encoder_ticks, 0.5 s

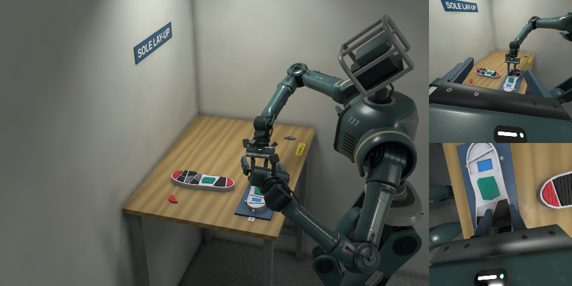R joints 93 54 -116 112 -86 44 -23, 425 -153 66, 9 43 -90, 97 -24 -1, 37. L joints 23 46 5 109 -55 75 -65, 427 207 341, 18 -98 -7, -94 -15 -31, 110. Torso joints 410. Base. Camera 484 1578 1179, 6 -87 -49, -100 -5 -4
3109,2663,733,3326,1071,2548,1781,37,2312,2566,2101,3291,1420,2896,1305,110,410,0,0,2048

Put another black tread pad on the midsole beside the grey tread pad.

3093,2661,728,3322,1054,2529,1784,33,2312,2566,2101,3291,1420,2896,1305,110,410,0,0,2048
